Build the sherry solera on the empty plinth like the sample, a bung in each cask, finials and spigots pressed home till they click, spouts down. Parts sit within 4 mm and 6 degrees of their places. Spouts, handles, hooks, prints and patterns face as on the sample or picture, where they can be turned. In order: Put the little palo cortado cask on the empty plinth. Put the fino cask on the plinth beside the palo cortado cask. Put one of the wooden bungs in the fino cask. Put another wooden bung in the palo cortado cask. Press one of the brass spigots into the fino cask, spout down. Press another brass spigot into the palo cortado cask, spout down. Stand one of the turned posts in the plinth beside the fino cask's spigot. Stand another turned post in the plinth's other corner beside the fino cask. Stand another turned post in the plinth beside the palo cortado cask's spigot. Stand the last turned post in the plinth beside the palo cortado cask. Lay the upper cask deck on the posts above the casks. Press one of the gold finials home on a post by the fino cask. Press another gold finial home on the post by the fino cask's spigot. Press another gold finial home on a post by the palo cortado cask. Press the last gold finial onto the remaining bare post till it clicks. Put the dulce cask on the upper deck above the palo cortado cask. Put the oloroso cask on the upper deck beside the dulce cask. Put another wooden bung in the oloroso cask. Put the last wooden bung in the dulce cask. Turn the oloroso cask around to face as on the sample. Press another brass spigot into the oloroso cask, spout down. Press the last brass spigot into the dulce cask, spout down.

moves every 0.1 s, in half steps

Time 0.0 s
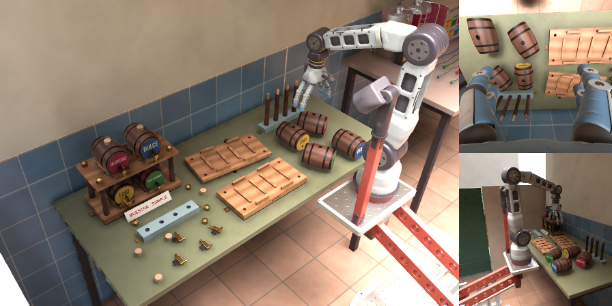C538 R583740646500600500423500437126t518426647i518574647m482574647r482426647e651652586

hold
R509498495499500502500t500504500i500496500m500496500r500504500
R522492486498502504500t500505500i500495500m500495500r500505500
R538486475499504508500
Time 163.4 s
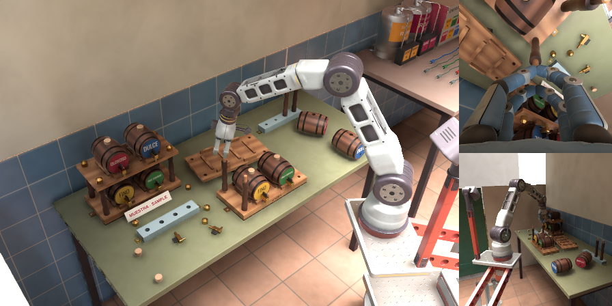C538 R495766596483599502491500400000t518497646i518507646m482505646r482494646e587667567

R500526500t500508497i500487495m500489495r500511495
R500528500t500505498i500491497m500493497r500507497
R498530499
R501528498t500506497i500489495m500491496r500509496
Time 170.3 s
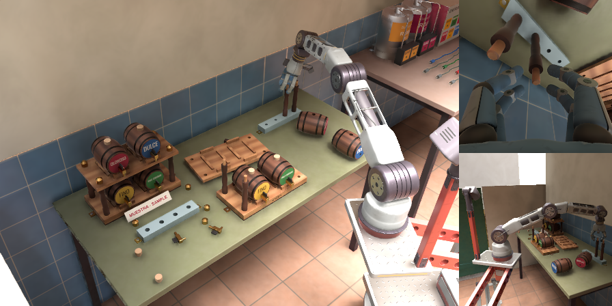C538 R566778733470595502491499400036t518474647i518526647m482526647r482474646e612713641

R496526500
R496516498
R498512499
hold
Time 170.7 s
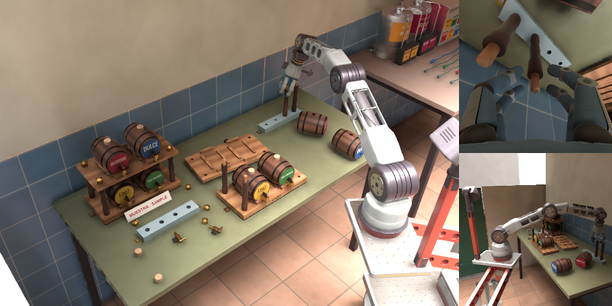C538 R566781732470595502491500400036t518474647i518526647m482526647r482474646e612713641

hold
R500500500
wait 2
Rt500504500i500497500m500497500r500503500
Rt500507500i500493500m500493500r500507500
Rt500510500i500490500m500490500r500510500
Rt500505500i500489500m500489500r500511500
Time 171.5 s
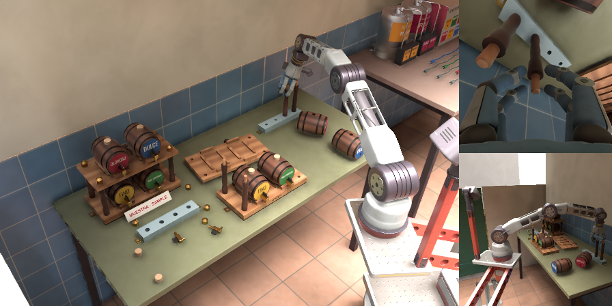C538 R566781732470595502491500400024t518481647i518521647m482520647r482479646e612713641

Rt500505500i500495500m500495500r500505500
Rt500501500i500501500m500496500r500504500
Rt500512495i500485493m500487494r500513494
Rt500521490i500470485m500474486r500526486
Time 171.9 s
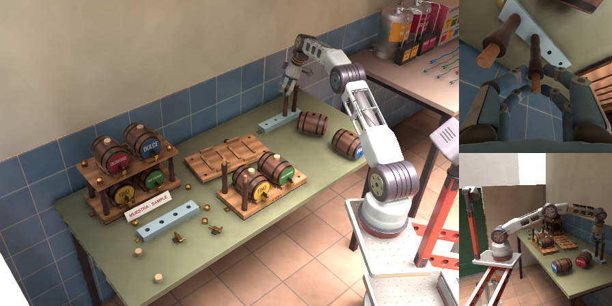C538 R566781732470595502491500400019t518483647i518518647m482512646r482488645e612713641

Rt500524488i500465481m500472483r500528484
Rt500522489i500467483m500480488r500520489
Rt500523489i500467483m500480489
Rt500522489
Ri500468484r500519490
R500498500t500522490m500481490r500518490
R500488500i500469485
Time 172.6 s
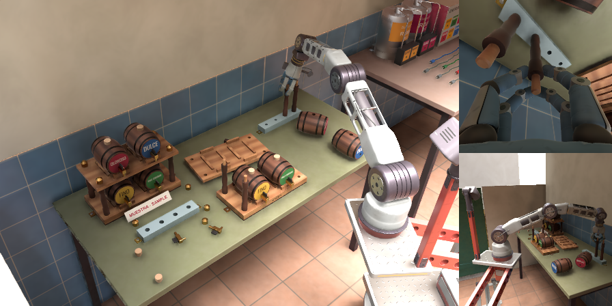C538 R566781732470595502491500400016t518485646i518517646m482505642r482495642e612713641

R500478500t500521490m500482490
R500472500
R498472499t500520491i500470486m500483491r500517491
R499474493
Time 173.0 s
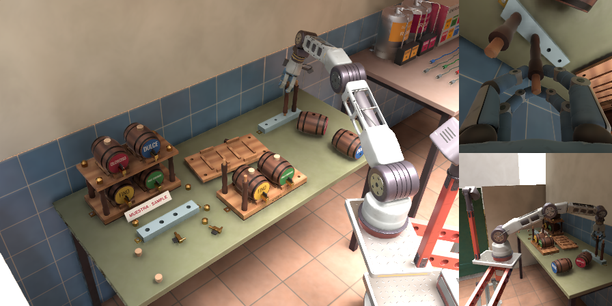C538 R566776732470595502491500400016t518485646i518517646m482505643r482495642e612713641

R500480485i500471486r500516491
R502486466t500519491m500484491
R502492446
R502490422
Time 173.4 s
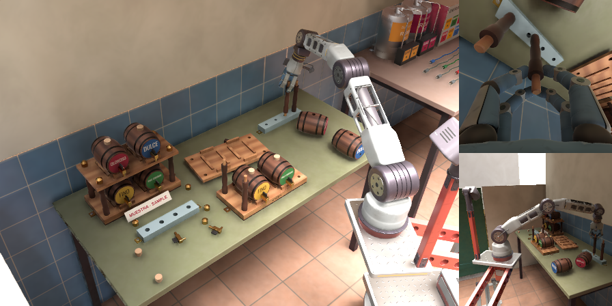C538 R566773726470595502491500400016t518485646i518517646m482505643r482495642e613703635

R505492406
R505488392
R506488386
R505490383
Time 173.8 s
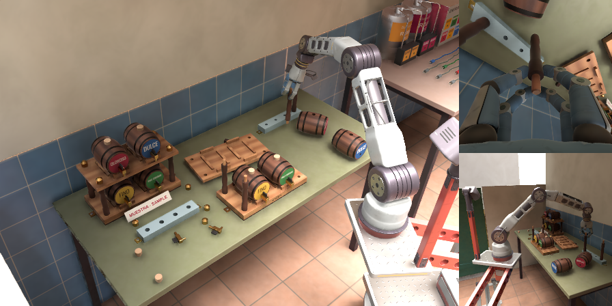C538 R567771706469595503491500400016t518485646i518517646m482505643r482495642e615682619

R506492384
R506492384
R506494384
R506496384
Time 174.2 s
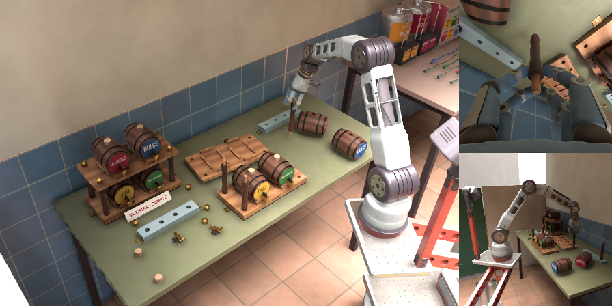C538 R568770682469595503491500400016t518485646i518517646m482505643r482495642e618669602

R505498383
R506500384
R506502384
R506504384
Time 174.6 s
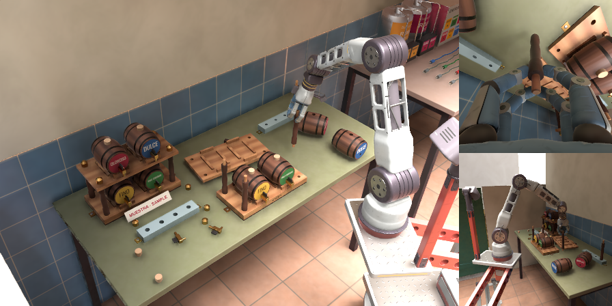C538 R569770659470595503491500400016t518485646i518517646m482505643r482495642e622660585

R505506383
R506506386
R506506391
R504506403
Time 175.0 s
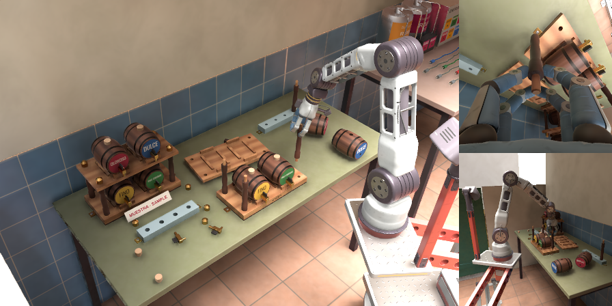C538 R570771636470595503491500400016t518485646i518517646m482505643r482495642e627654570

R505506417
R504504434
R503504449
R501512470
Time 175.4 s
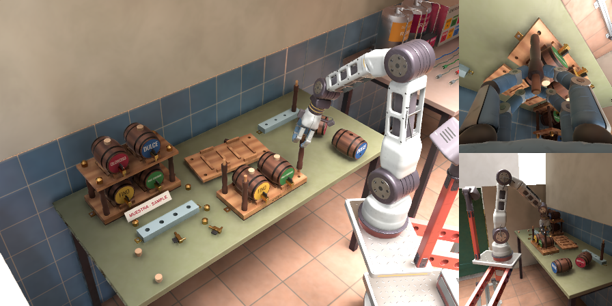C538 R571772621470595503491500400016t518485646i518517646m482505643r482495642e632653561

R500518487
R499514497
hold
hold
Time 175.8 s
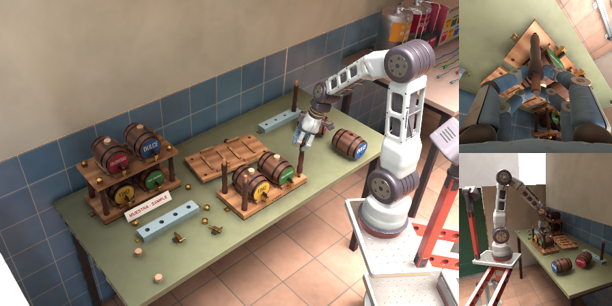C538 R571775619470595502492500400016t518485646i518517646m482505643r482495642e631653561

R499504502
R500506500
R500508500
R500506500
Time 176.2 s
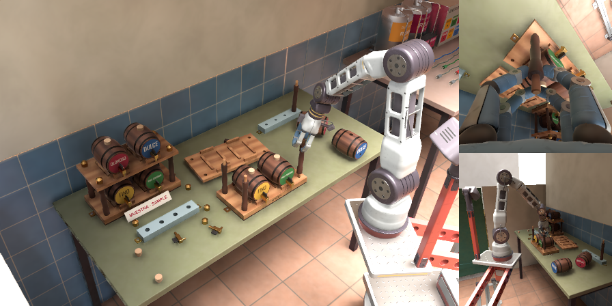C538 R571776619470595502491500400016t518485646i518517646m482505643r482495642e631653562

R500506500
R500504500
R500504500
hold
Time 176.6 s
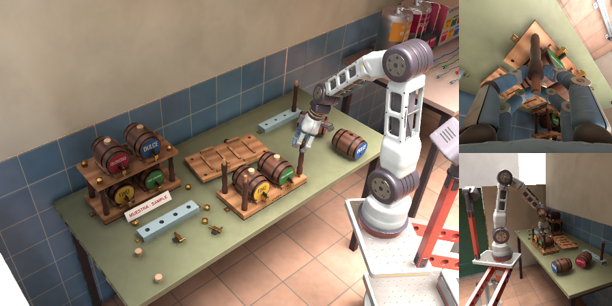C538 R571777620470595502491500400016t518485646i518517646m482505643r482495642e630653562

hold
R501506498
R501512498
R503514499
R502514501
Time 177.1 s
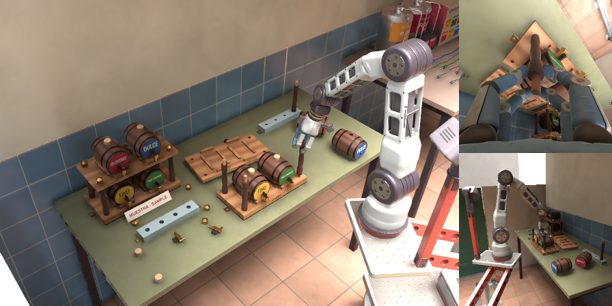C538 R571778620470595502492500400016t518485646i518517646m482505643r482495642e630653563

R500512500
hold
Rt500520491i500470486m500483490r500517491
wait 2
R501504498t500510496i500484494m500491496r500509496
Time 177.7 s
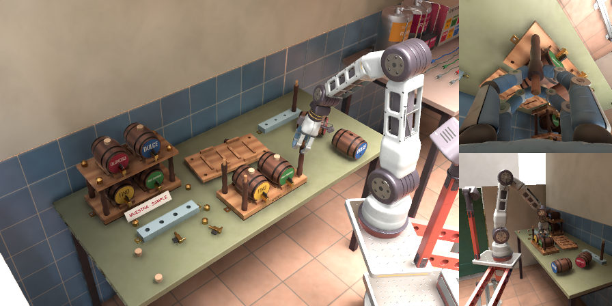C538 R571778620470595502491500400016t518485646i518517646m482505643r482495642e629653563

R501500498t501500500i500499500m500500501r500501500
Rt500499500i500501500m500501500r500499500
hold
Rt500500499m500500499r500500499
Ri500501500m500501500r500499500
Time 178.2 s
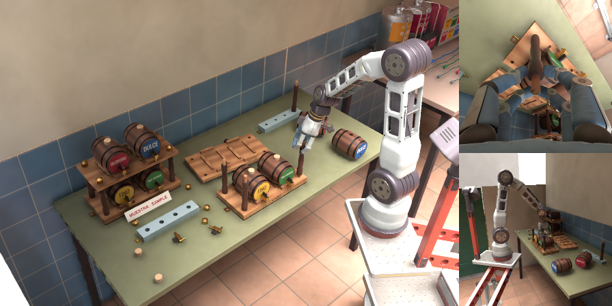C538 R571778620470595502492500400021t518482646i518519646m482507643r482493643e630653563

Rt500496500i500505500m500505500r500495500
Rt500491500i500509500m500514502r500487502
Rt500488500i500511500m500518503r500482503
Rt500493500i500507500m500515503r500485503
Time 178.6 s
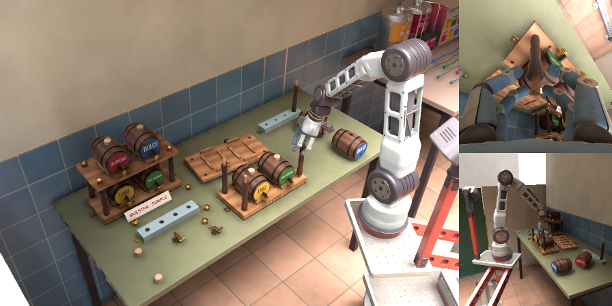C538 R571778619470595502492500400040t518472646i518528646m482521646r482479645e630653563

Ri500502500m500509501r500490501
Rm500505501r500495501
hold
hold
Rm500501500
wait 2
R500480500t500503500i500497500m500496500r500504500
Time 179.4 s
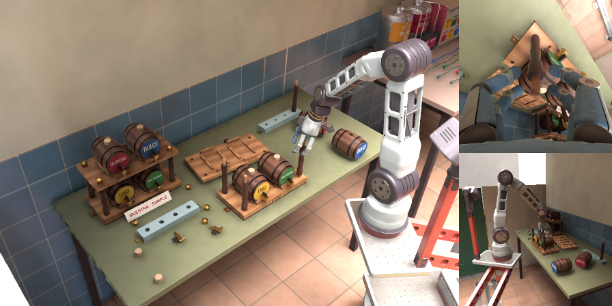C538 R571778620470595502492500400042t518471646i518529646m482529647r482472647e630653563

R500460500t500504500i500495500m500495500r500505500
R500446500t500504500m500495500r500505500
R499448502t500504500i500495500m500495500r500505500
R500454500t500504500i500495500m500495500r500505500
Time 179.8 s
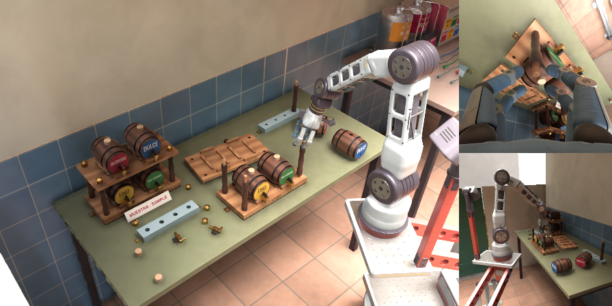C538 R571769620470595502491500400032t518476646i518524646m482523647r482477647e634652557

R500464500t500504500i500495500m500495500r500505500
R499480502t500504500i500495500m500495500r500505500
R499496502t500504500i500495500m500495500r500505500
R499506502t500504500i500495500m500495500r500505500
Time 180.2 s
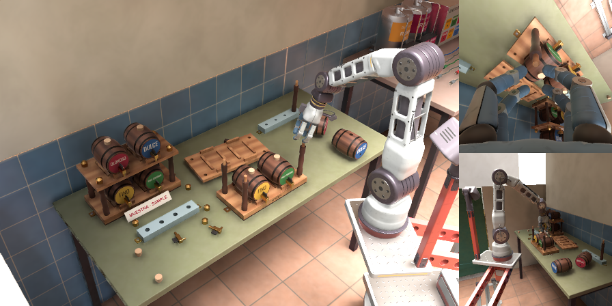C538 R571764620470595502491500400021t518481646i518518646m482517647r482483647e635652555

R500508500t500504500i500495500m500495500r500505500
R500508500t500504500i500495500m500494500r500505500
R500506500t500504501i500495500m500494500r500505500
Rt500504501i500495500m500494500r500505500
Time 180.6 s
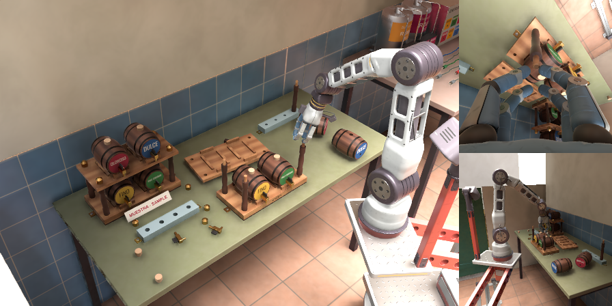C538 R571766620470595502492500400010t518486646i518512647m482511647r482489647e635652556

Rt500505500i500495500m500494500r500505500
Rt500506500i500495500m500495500r500505500
Rt500506500i500495500r500505500
Rt500505500
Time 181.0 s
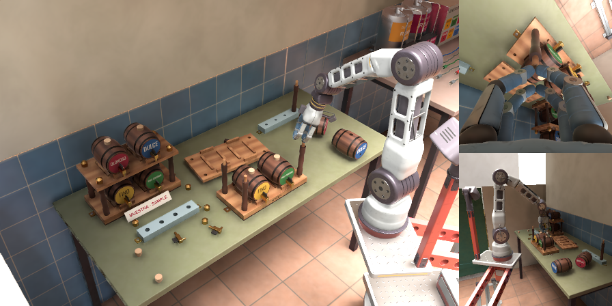C538 R571766620470595502491500400000t518492647i518507647m482507648r482493647e635652556

Rt500505498i500492497m500491496r500509496
R500504500t500514493i500478489m500477488r500522488
R500510500t500524485i500465477m500463475r500535476
R500514500t500524484i500464475m500462474r500536475
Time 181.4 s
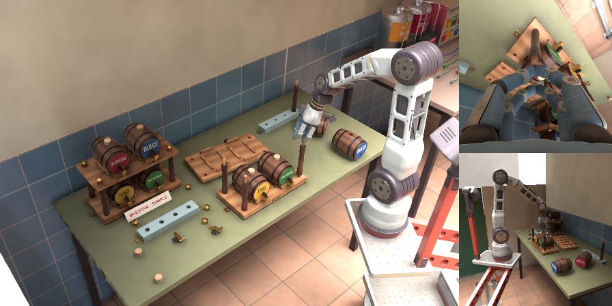C538 R571766620470595502491500400000t518494647i518506647m482505647r482495647e635652556

R498520499t501527483i500461472m500460471r500539472
R498524499t501528482i500460470m500460470r500540470
R498524499
R499524497
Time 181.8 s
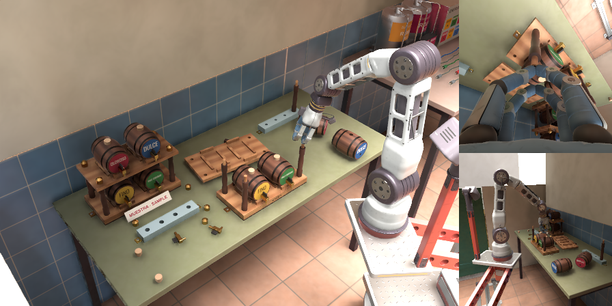C538 R571768620470595502491500400000t518494646i518506647m482504647r482495647e634652558

R499526497
R499526497
R498526499
R498530499
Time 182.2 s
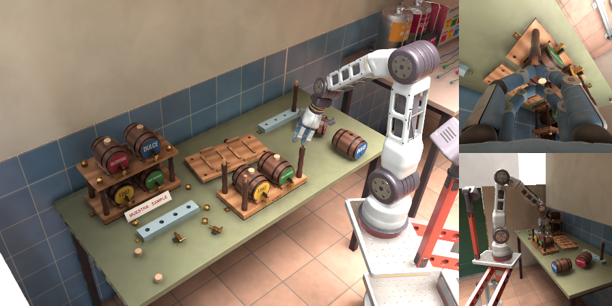C538 R571770620470595503491500400000t518495646i518506647m482504647r482495647e633652558

hold
R499526497499500502500
R498520495
R500514496
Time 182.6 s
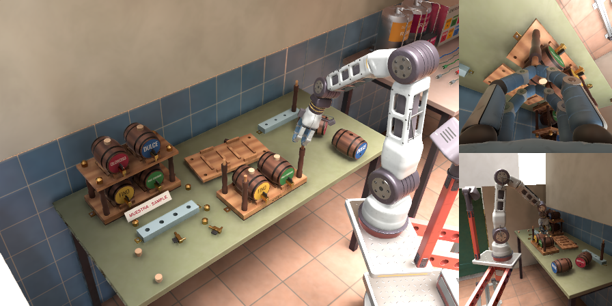C538 R571770620471596503491500400000t518495646i518507647m482504647r482495647e633652558

R499508497
R501504498
hold
hold
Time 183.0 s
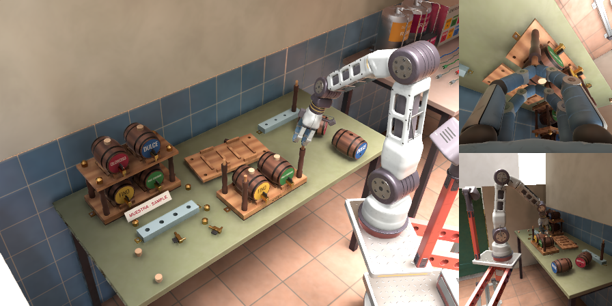C538 R571770620470595503491500400000t518495646i518506647m482504647r482495647e633652558

hold
R496506498
R495506498
R495506498
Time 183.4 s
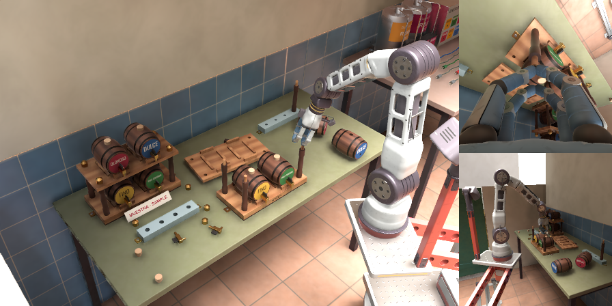C538 R571770620470595503491500400000t518495646i518506647m482504647r482495647e633652558

hold
hold
hold
R500492500t501523485i500464474m500465474r500536474
R500480504t501506494i500484489m500485489r500515489
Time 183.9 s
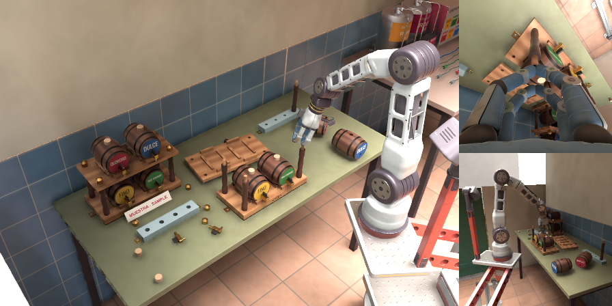C538 R571769619470595503491500400000t519496645i518505646m482504647r482495647e633652558

R500478520500504500500t500486499i500510498m500512498r500489498
R502486538500506500500t500480501i500521501m500522500r500479500
R505492562498510499500t500482503
R506492579499514497500i500514502
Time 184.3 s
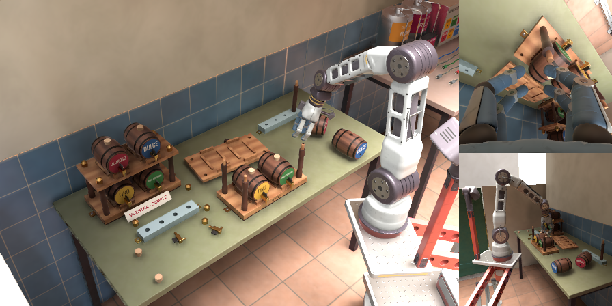C538 R571766628470595503486499401031t519476647i518523647m482523646r482477646e632652560

R507492596499520497500
R509492605501524498500t500499500
R510494612499526497500
R508494613500528496500
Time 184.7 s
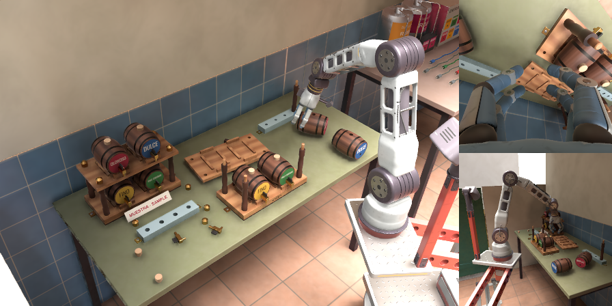C538 R573764650473596507470499405036t519474647i518526647m482526646r482474646e628655572

R508496613502530496500
R508496613501532498500
R510498614501532498500
R508500613501534498500
